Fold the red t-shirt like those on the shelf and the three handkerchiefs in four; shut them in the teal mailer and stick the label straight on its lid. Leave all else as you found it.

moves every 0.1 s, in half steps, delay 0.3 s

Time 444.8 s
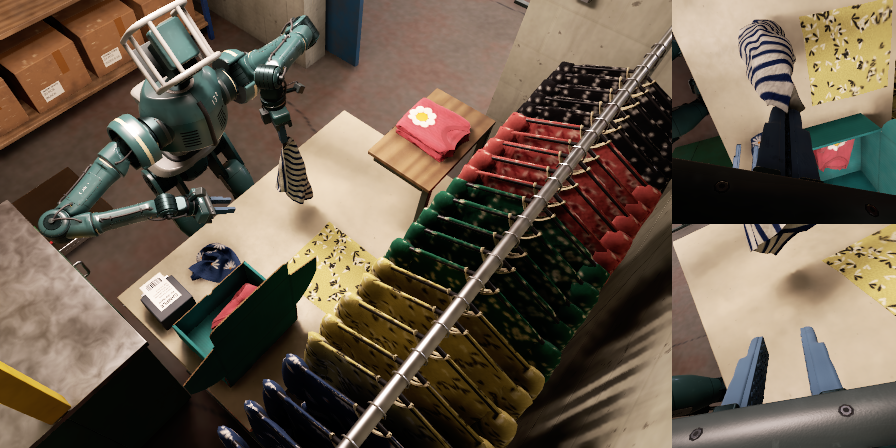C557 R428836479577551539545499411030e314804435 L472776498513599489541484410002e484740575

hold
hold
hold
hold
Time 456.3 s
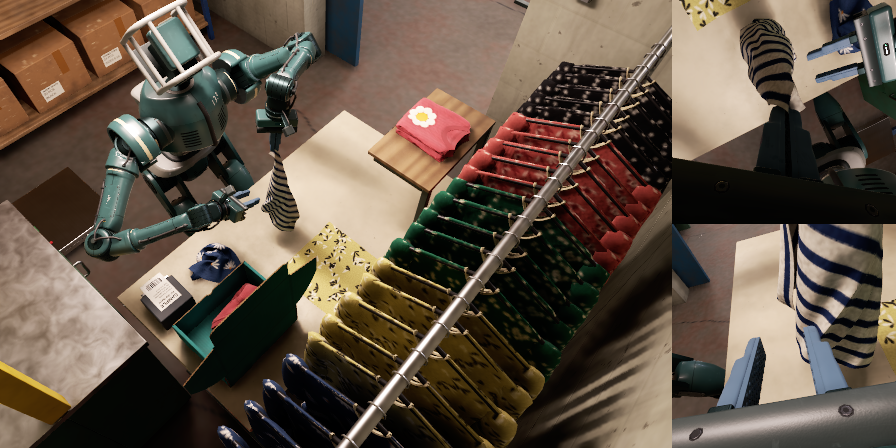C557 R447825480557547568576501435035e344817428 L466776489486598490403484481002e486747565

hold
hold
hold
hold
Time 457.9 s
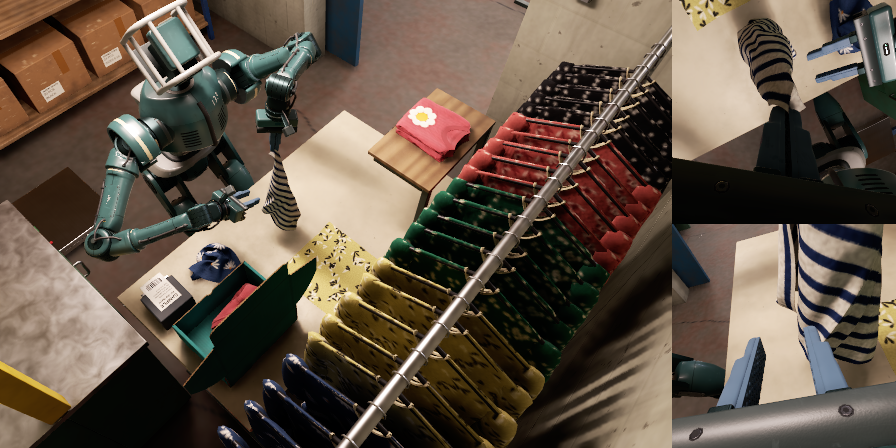C557 R447825480557547568576501435035e344817428 L466776489486598490403484481002e486747565

hold
hold
hold
R499502527
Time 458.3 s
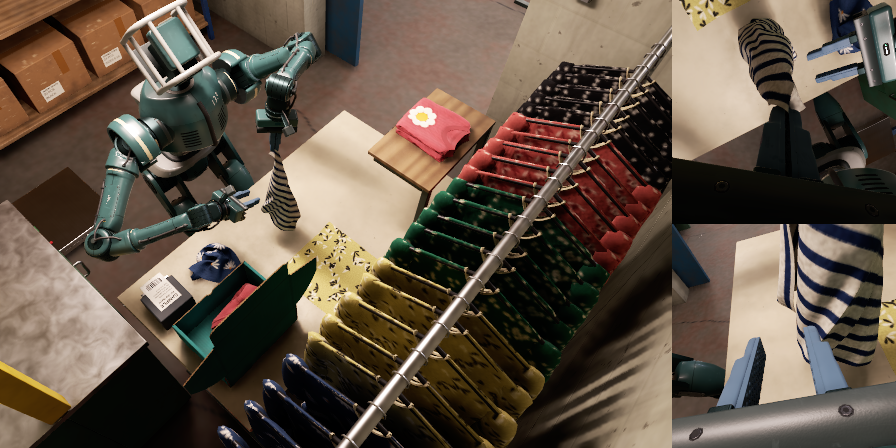C557 R447825480557547568576501435035e344817428 L466776489486598490403484481002e486747565

R499506551499500498500
R513512549
R529514536
R529512515
R520506496
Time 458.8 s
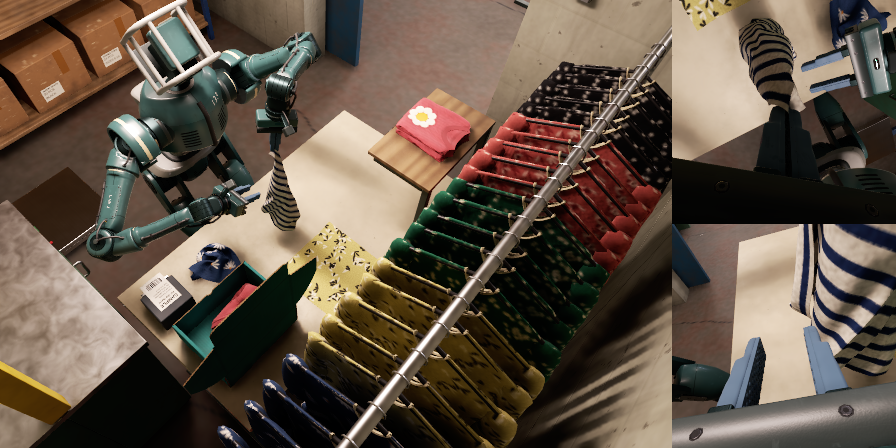C557 R448826488557547567576500435035e347818428 L466776489486599490403484481002e486747565

R516502488
R518502490
R512502495
hold
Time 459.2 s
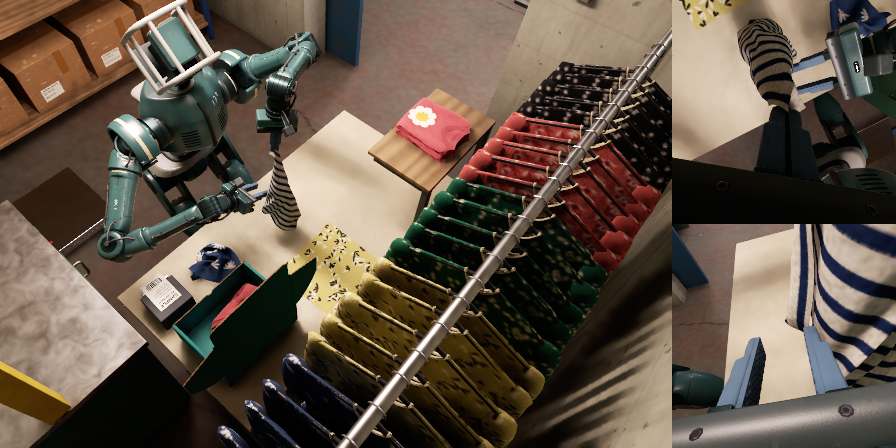C557 R453828489557547567576500435035e353820429 L466776489486599490403484481002e486747564

hold
hold
hold
hold
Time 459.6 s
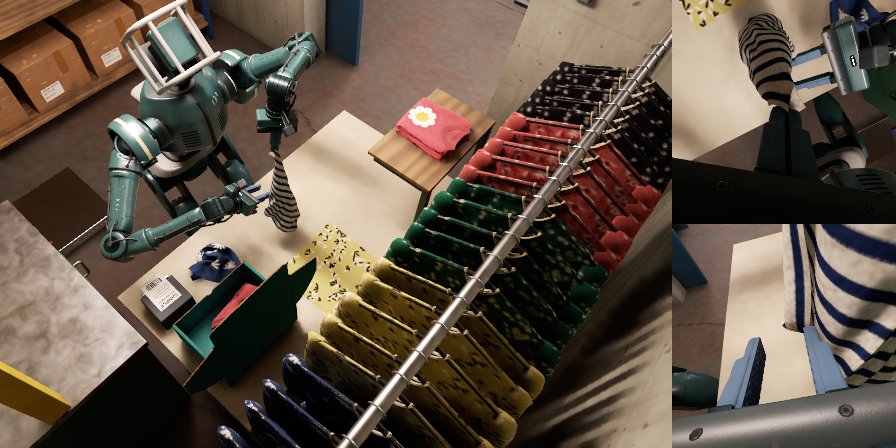C557 R455828488557547567576500435035e354820429 L466776489486599490403484481002e486747565

hold
hold
hold
hold
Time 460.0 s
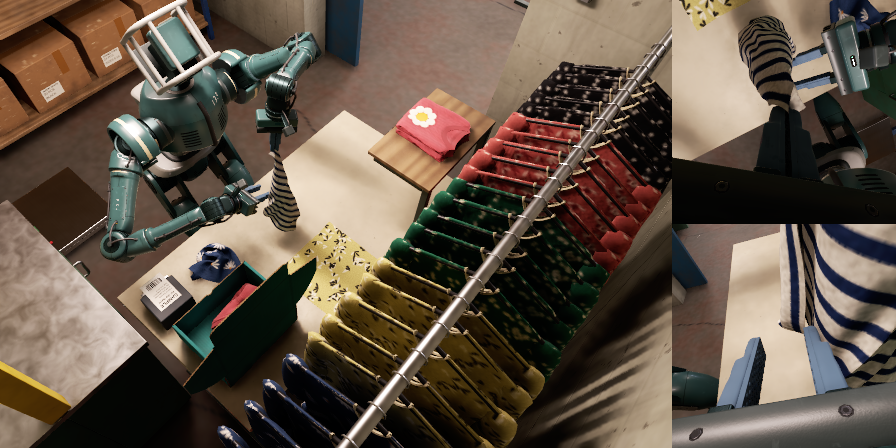C557 R455828488557547567576500435035e354820429 L466776489486598490403484481002e486747565

hold
hold
R508502493
R515504487
R519504486
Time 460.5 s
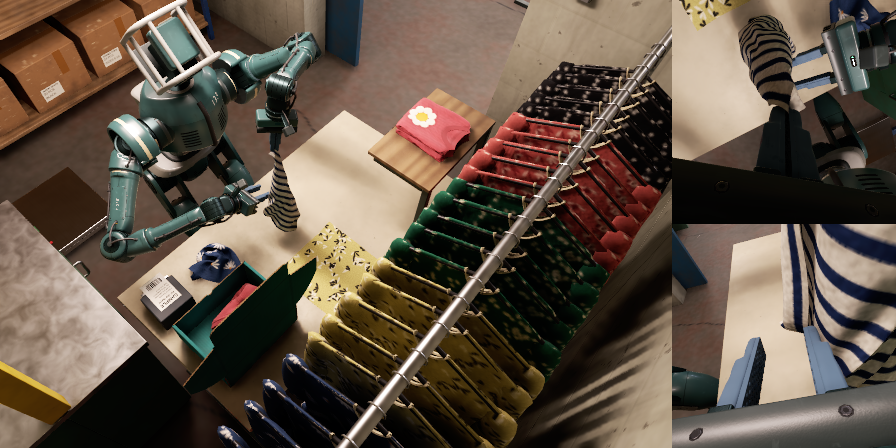C557 R455828488557547567576500435035e354820429 L466776489486598490403484481002e486747565

R518504490
R510502494
hold
hold
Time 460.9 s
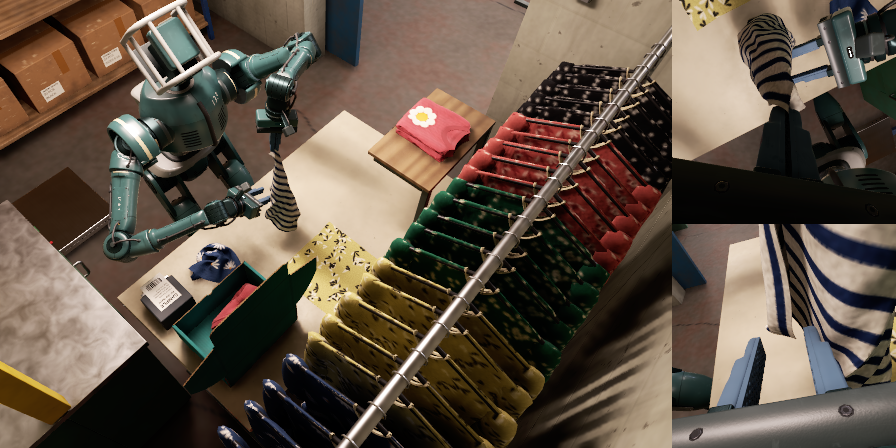C557 R458829485557547567576500435035e357821429 L466776489486599490403484481002e486747565

hold
hold
hold
hold
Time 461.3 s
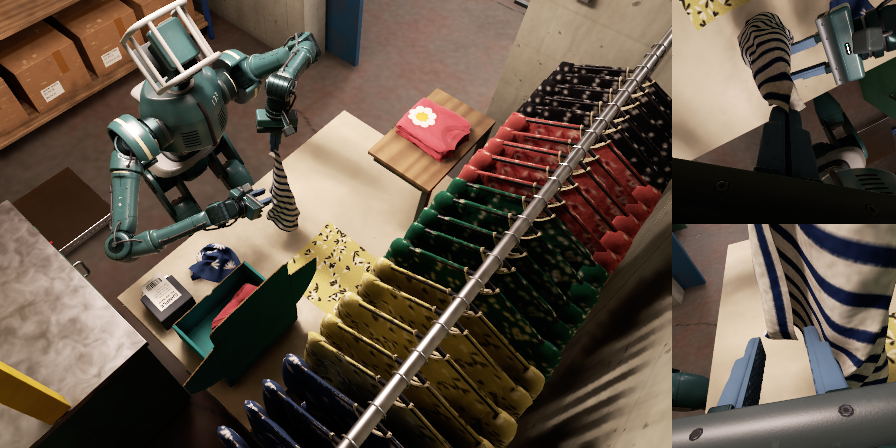C557 R459829485557547567576500435035e357821429 L466776489486598490403484481002e486747565

hold
hold
hold
hold
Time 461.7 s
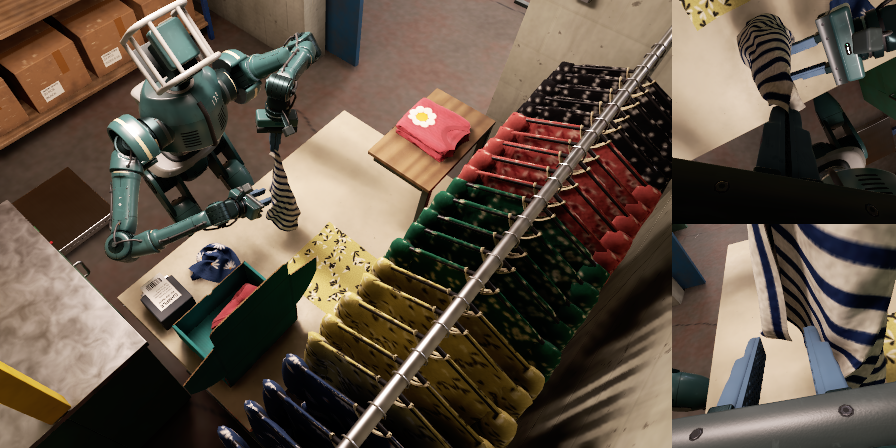C557 R459829485557547567576500435035e357821429 L466776489486598490403484481002e486747565

hold
hold
hold
hold
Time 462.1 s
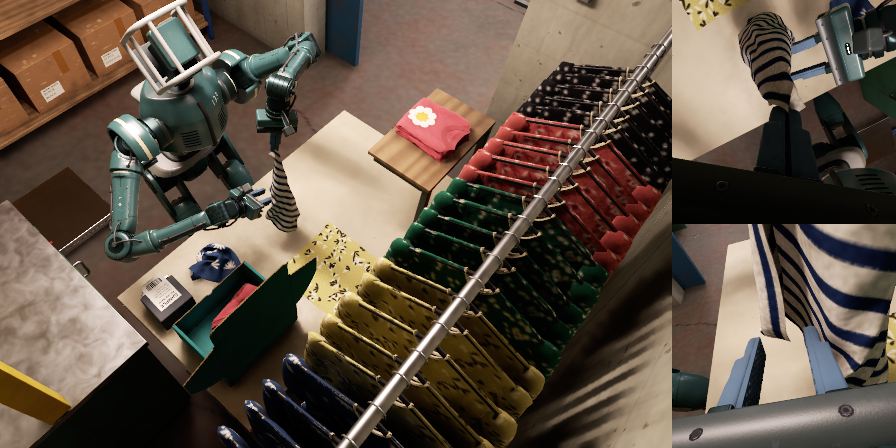C557 R459829485557547567576500435035e357821429 L466776489486598490403484481002e486747565

hold
R498502504501502502511
R497502508501502502513
R503504513e504494499
R510508518
R515508521
